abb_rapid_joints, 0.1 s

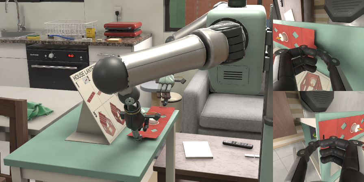R joints -48 101 17 104 -47 28 22, 395 -402 23, -1 50 -86, -1 86 50, 0, tips 0 0 145, 23 11 108, 0 11 108, -23 11 108. L joints 80 46 -105 124 -46 -9 71, 391 39 28, 0 -50 -86, -1 86 -50, 0, tips 0 -1 145, 23 -11 108, 0 -11 108, -23 -11 108. Torso joints 688. Base. Camera -13 1349 597, 29 -92 -27, -96 -30 -2
T_ROB_R: MoveAbsJ [-48.0,101.1,17.1,103.7,-47.0,28.4,22.2], vmax, fine, tool0;
T_ROB_R: g_MoveTo 0.0;
T_ROB_R: Set_thumb [0.0,0.2,144.9];
T_ROB_R: Set_index [23.0,11.1,108.4];
T_ROB_R: Set_middle [0.0,11.0,108.2];
T_ROB_R: Set_ring [-23.0,11.1,108.4];
T_ROB_L: MoveAbsJ [80.2,45.6,-104.5,123.9,-45.9,-8.9,70.6], vmax, fine, tool0;
T_ROB_L: g_MoveTo 0.0;
T_ROB_L: Set_thumb [0.0,-0.6,145.0];
T_ROB_L: Set_index [23.0,-11.0,108.4];
T_ROB_L: Set_middle [0.0,-11.2,108.3];
T_ROB_L: Set_ring [-23.0,-11.1,108.3];
Set_torso [687.9];
Set_base [0.0,0.0,0.0];

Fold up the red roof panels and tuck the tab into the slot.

T_ROB_R: MoveAbsJ [-49.4,101.8,17.4,103.7,-45.5,28.3,22.7], vmax, fine, tool0;
T_ROB_R: Set_index [23.0,10.9,108.9];
T_ROB_R: Set_middle [0.0,10.9,108.3];
T_ROB_R: Set_ring [-23.0,10.9,108.9];
T_ROB_L: MoveAbsJ [79.7,45.0,-104.6,123.7,-45.6,-9.4,70.5], vmax, fine, tool0;
T_ROB_L: Set_thumb [0.0,-0.2,145.3];
T_ROB_L: Set_index [23.0,-11.1,108.3];
T_ROB_L: Set_middle [0.0,-11.7,108.1];
T_ROB_L: Set_ring [-23.0,-11.2,108.2];
Set_base [-0.1,0.1,0.0];
